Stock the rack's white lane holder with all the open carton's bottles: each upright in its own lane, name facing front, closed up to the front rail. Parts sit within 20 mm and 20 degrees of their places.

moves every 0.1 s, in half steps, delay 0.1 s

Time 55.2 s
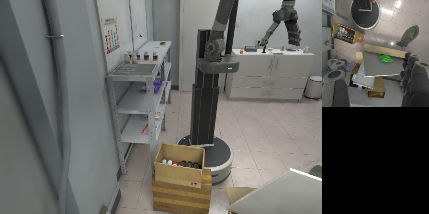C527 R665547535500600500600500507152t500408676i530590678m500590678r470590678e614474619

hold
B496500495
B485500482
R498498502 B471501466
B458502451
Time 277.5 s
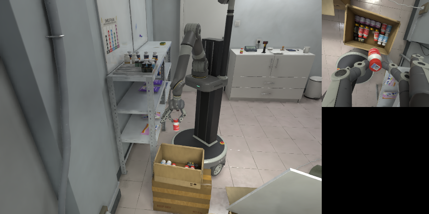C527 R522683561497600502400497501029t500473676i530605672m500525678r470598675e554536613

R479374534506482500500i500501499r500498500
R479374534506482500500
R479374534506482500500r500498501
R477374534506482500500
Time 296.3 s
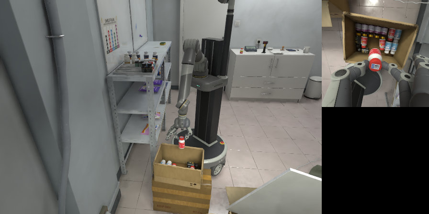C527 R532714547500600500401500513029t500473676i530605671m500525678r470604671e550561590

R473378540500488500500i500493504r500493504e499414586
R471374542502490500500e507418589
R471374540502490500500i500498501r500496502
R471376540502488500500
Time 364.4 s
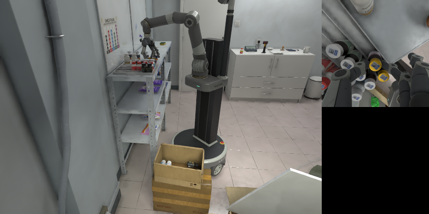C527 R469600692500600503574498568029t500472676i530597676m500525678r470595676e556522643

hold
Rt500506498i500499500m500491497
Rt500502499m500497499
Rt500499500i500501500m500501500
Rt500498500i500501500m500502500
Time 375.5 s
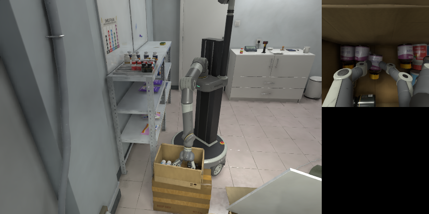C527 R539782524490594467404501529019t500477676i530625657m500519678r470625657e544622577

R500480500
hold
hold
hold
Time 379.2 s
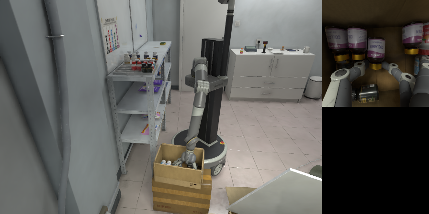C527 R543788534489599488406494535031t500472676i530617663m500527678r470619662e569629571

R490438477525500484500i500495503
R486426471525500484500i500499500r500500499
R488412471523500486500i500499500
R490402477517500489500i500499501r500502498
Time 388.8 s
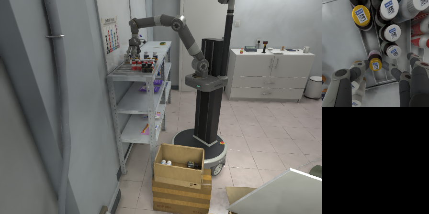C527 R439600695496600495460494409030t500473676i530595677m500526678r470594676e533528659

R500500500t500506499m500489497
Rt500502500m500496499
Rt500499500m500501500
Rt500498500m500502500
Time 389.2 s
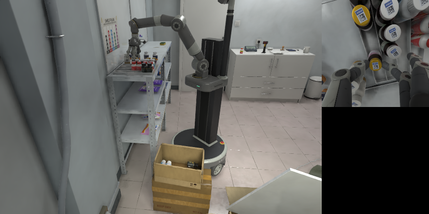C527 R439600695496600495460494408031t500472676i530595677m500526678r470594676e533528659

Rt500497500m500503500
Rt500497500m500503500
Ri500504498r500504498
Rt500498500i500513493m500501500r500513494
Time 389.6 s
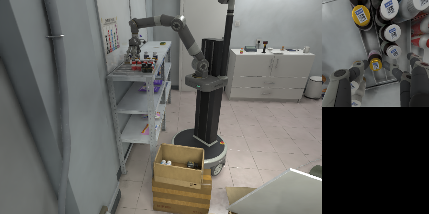C527 R439600695496600495460494408037t500469676i530595677m500530678r470594676e533528659

Ri500520488r500520489
R500500500500506498500i500520487
R500500500500516498500t500498500i500515489m500501500r500515490
R498500500500524498500i500511492r500511491
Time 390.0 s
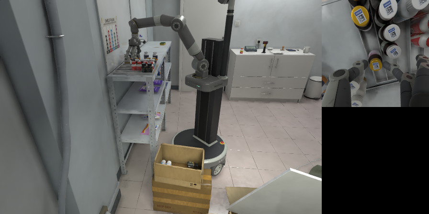C527 R439600695496600495457494410039t500468676i530615665m500531678r470613666e533529659

R498500498502528496500i500507494r500509493
R498500498502532496500
R498500498502532496500i500502498m500501500
R498500500502532498500
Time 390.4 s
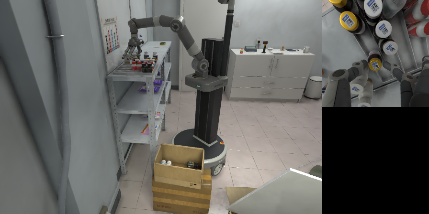C527 R439600695498600497438496422042t500466676i530624658m500531678r470624657e531530657

R498500500502532498500t500499500e491508483
R498500498502532498500
R498500498502530498500r500500499
R500500498502524498500
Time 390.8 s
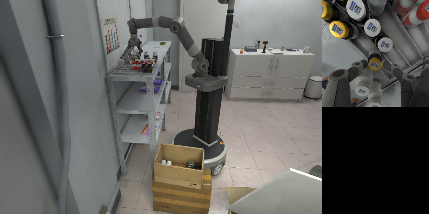C527 R439600695499600499420499440043t500466676i530624657m500532678r470624658e529531654

R500500500502518498500r500501499
R500500500500510498500
hold
R500500500
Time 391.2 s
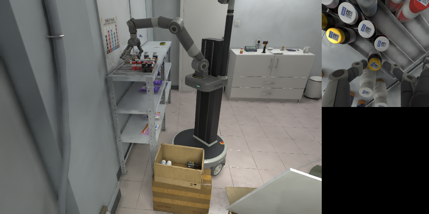C527 R439600695500600500414500449043t500466676i530624657m500532678r470625656e528532653

hold
Rt500505500m500496500
Rt500506500m500494500
Rt500506500
Rt500506500m500494500
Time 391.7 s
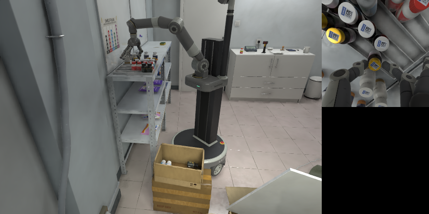C527 R439600695500600500414500449035t500469676i530624657m500528678r470625657e528532653

Rt500506500m500494500
Rt500502499m500497499
R500498500t500503498i500496504m500495498r500496504
R506488498500496500500i500494505r500493506
R516478497500492500500t500505499i500493506m500494498r500493506
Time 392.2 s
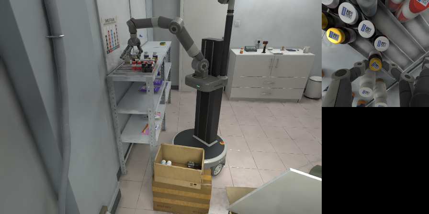C527 R439599695500600500414500449031t500472676i530623658m500526678r470623658e528532653

R532482497500486500500i500495504
R545492494500478500500i500494504r500496503
R551498492500474500500
R551498494500476500500i500495503r500496503
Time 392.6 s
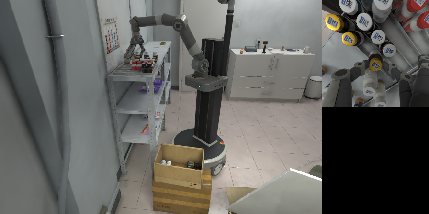C527 R446597694500600500422500438030t500473676i530615665m500526678r470617664e535528654

R548500496500478500500
R543502495500478500500i500498502r500497502
R528510496500486498500
R510520497500496498500
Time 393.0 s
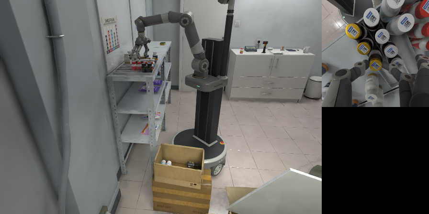C527 R456597693499600500433499425030t500473676i530612667m500526678r470613666e548522657

R498518500r500498501
hold
hold
hold
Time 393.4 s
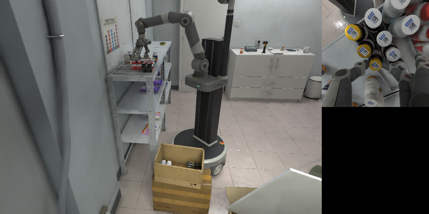C527 R457600692500600500434500425030t500473676i530611668m500526678r470611668e548522657

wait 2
Rt500503499m500495499
Rt500501500m500498500
Rt500499500m500501500
Rt500498500m500502500
Rt500497500m500503500
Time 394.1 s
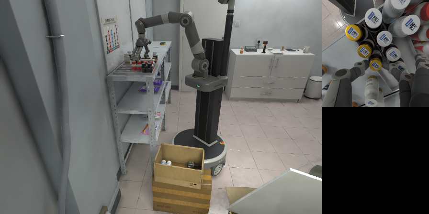C527 R457600692500600500434500425032t500472676i530611668m500527679r470610668e548522657

Rt500496500m500504500
Rm500503500
Rt500497500i500506496r500506496
Ri500510493m500500499r500510493
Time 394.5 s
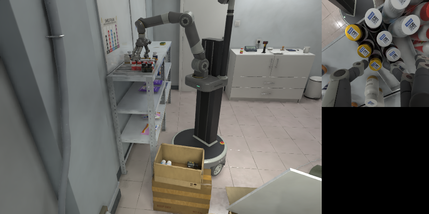C527 R457600692500600500434500425039t500468677i530611668m500531679r470610668e548522657

Rt500499499i500510492r500511492
R502498500r500508493
R502476500i500505496r500505496
R500450496r500503497
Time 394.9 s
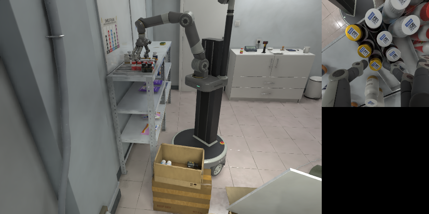C527 R457599692500600500434500425040t500467676i530619662m500531678r470622659e549521657

R505436482500496500500i500505496
R511438461500490500500
R524460424498482500500
R535486392498476500500i500502498
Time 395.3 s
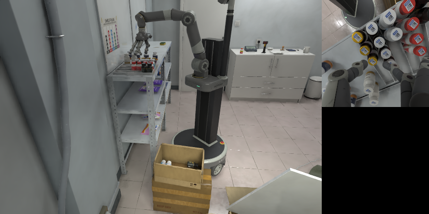C527 R459586686499600500438499422040t500467676i530623658m500531678r470624657e553520658

R540500379498474500500
R542502377496472498500
R542500379496472498500
R542500379496472500500
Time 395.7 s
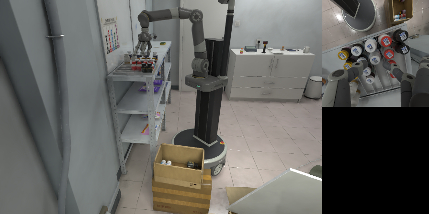C527 R467586660500600498455498411040t500467676i530623659m500531678r470624657e565517661

R544502379496472500500
R544502379496472500500
R542502379496472500500
R542502379496472502500
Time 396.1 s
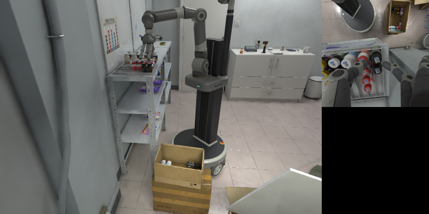C527 R477586633500600496475496403040t500467676i530623659m500531678r470624657e572516664

R542506379496472502500
R542510381496474500500
R539524383496472502500
R537538385496472502500
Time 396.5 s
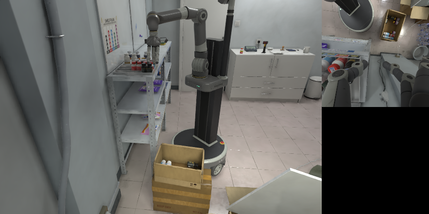C527 R485587610500600495493495400040t500467676i530623659m500531678r470624657e572516661

R535554390496472502500
R533564394494472502500
R532576404494472502500
R529588414496472504500e492510449
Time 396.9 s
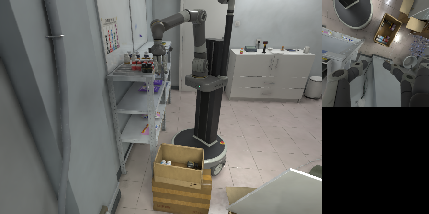C527 R494600582500600492518492402040t500467676i530623659m500531678r470624657e569517652

R524600428496472504500
R521612439494470504500
R514618455494472504500
R511622465494474504500
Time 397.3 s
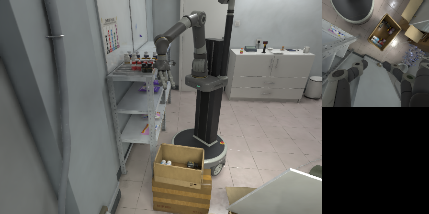C527 R499620568501600490536491407040t500467676i530623659m500531678r470624657e566520640

R513622465494474504500
R513624465496472506500
R513624465496472506500
R511624465496472506500
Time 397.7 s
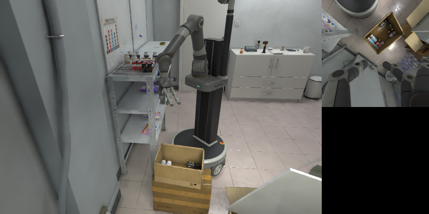C527 R503650558500599488557490419040t500467676i530623659m500531678r470624657e560526628

R511622467496474504500e465546437
R513622467494476504500e463552437
R515624465494476506500
R513624465496476506500
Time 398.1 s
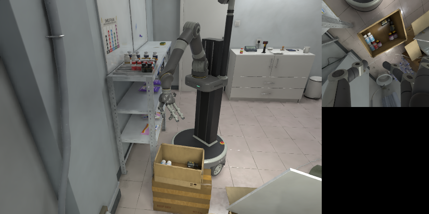C527 R506677550501599486572490432040t500467676i530623659m500531678r470624657e552536614

R513622465496476506500
R515622465496476506500
R515622467496476504500
R513624467496476504500
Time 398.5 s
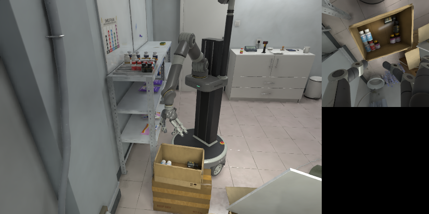C527 R510704542501599484584491446040t500467676i530623659m500531678r470624657e543552601

R513624467496478506500
R513622467496480506500
R510616475496484504500e479600462
R503608484496488504500
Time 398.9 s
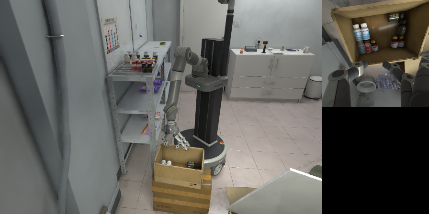C527 R514730534501599483592492461040t500467676i530623659m500531678r470624657e536573590

R500600494
R498592500498498502500
R496590502
R496588504
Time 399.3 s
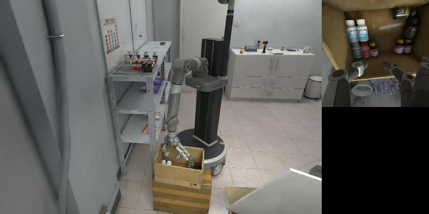C527 R514752532501598482593493465040t500467676i530623659m500531678r470624657e533593584

R496588504
R496586502
R498576502
R500560502
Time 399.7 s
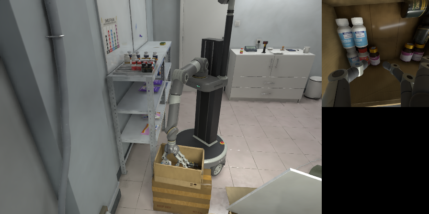C527 R514771532501598482593493465040t500467676i530623659m500531678r470624657e531611583

R500534502
hold
hold
hold
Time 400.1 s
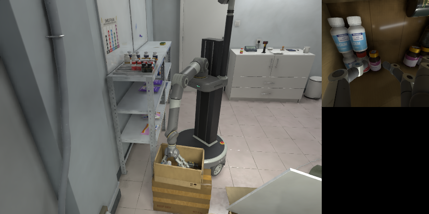C527 R514777532500598481593493465040t500467676i530623659m500531678r470624657e531620583

hold
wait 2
R498522500
R498544500
R504550502
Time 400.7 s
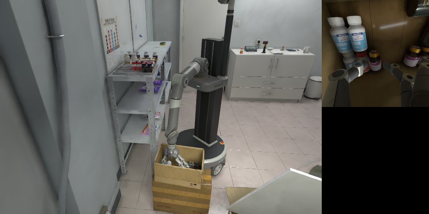C527 R514779532500598481593493465040t500467676i530623659m500531678r470624657e531621584

R506538498
R508528499
R508522499
R508520499
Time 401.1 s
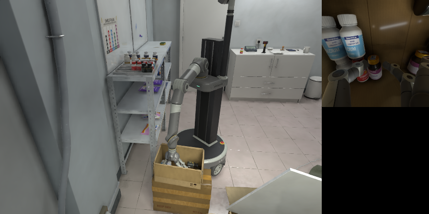C527 R515787532500598482593493465039t500469675i530623659m500531678r470624657e532630584

R508518499t500498501
R508516497
R508512499t500498501
R506508500t500498501
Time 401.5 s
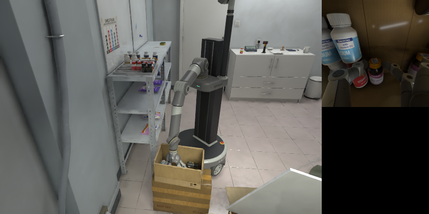C527 R517791532500598481593493465039t500468675i530623659m500531678r470624657e534634584

Rt500498501i500502498
Rt500499501
Ri500502498
Ri500503497
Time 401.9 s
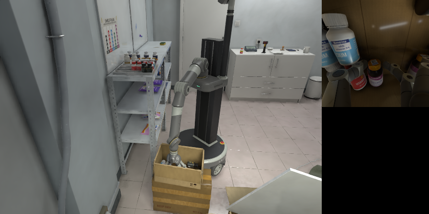C527 R518792532500598481593493465041t500467676i530623658m500531678r470624657e534635584

Rt500505500i500502497m500497501
Rt500507499i500502498m500496500
Rt500507499m500495500
Rt500507499m500495500
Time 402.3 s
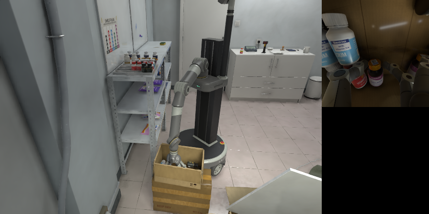C527 R518792532500598481593493465036t500470677i530622659m500529678r470624657e534635584

Rt500501500m500499500
Rt500503499i500500499m500495498r500497503
Rt500502499i500498502r500494505
Rt500504499i500497503m500493498r500493506
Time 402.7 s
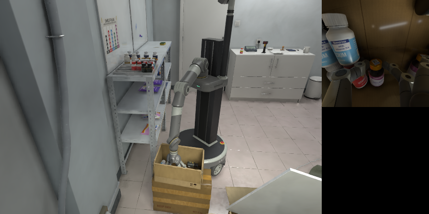C527 R518792532500598481593493465032t500473676i530622660m500528678r470624657e534635584

R500496500i500497502m500494499r500492506
R500478502504500500500r500492506e513476487
R500460504508498501500i500497502m500495499r500493505
R500454498518498497500i500495504
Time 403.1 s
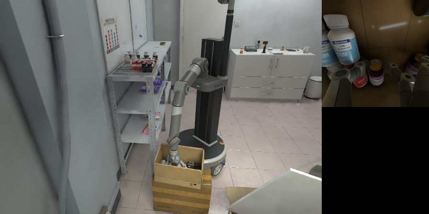C527 R518790532501598482593493465031t500473676i530617663m500527678r470615664e535633583

R499458492528500496500i500494504r500497502
R499458488534500497500
R499450490534500497500
R498434494532500497500
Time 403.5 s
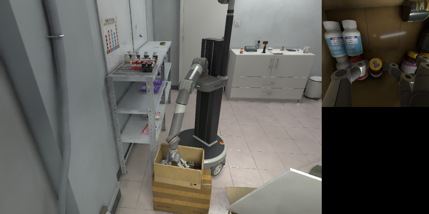C527 R518781531503600500594497465030t500473676i530611667m500527678r470611667e544629578

R498418498528500496500
R500404498518500499500
R500398500506500502500e517408483
R500398502494500504500
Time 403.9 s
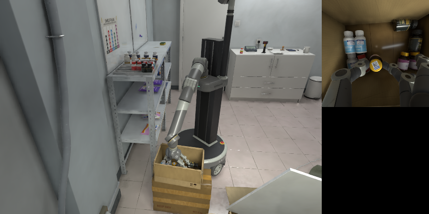C527 R518764531505598518594501465030t500473676i530611667m500527678r470611668e549623575

R500398502486500503500
R502398504484500503500
R502400504484500505500e508382521
R500416502486500505500e510406521
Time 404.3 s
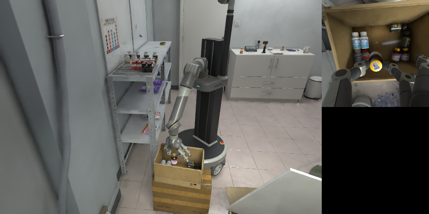C527 R518742531502600509594501465030t500473676i530611667m500527678r470611668e550595576

R500438502490500503500e504432520
R500468502e501466512
R500490500498500500500e500490504
hold
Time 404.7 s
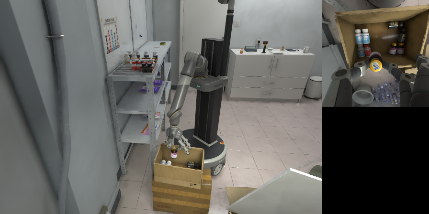C527 R518728531500600500594500465030t500473676i530611667m500527678r470611668e551579580

hold
hold
hold
hold
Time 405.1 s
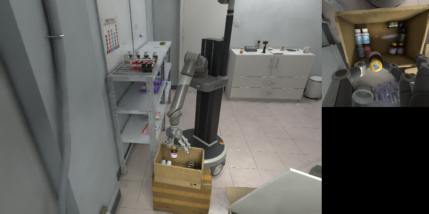C527 R518728531500600499594500465030t500473676i530611667m500527678r470611668e551579580

hold
hold
R498482506500516498500
R493464511498534498500t500506498i500498501m500490497r500499501
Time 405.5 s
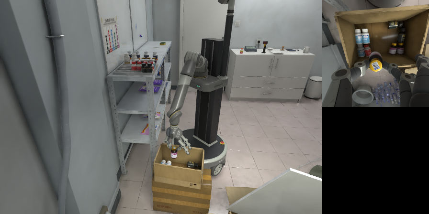C527 R518728531500600499594500465030t500473676i530611667m500527678r470611668e551579580

R488446519498548496500t500508498i500493504m500487496r500493504
R488434523498560494500i500492505r500492505
R484426525498568494500i500492504m500487496r500492505
R486424527498570494500i500492504r500492504e524446522
